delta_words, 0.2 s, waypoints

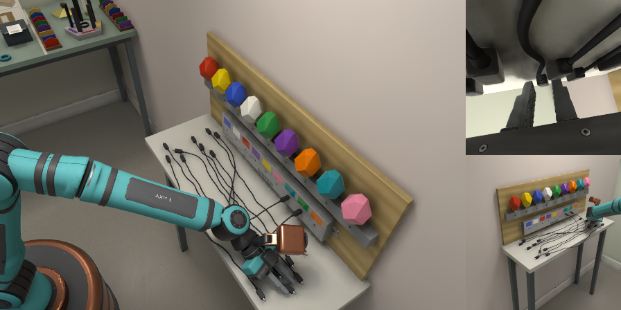R 144 923 405, 67 56 -50, 60 0 80, 22. Camera 1761, 0 72 69, 100 0 0

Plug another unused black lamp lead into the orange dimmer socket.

R down 4 tipaway 0
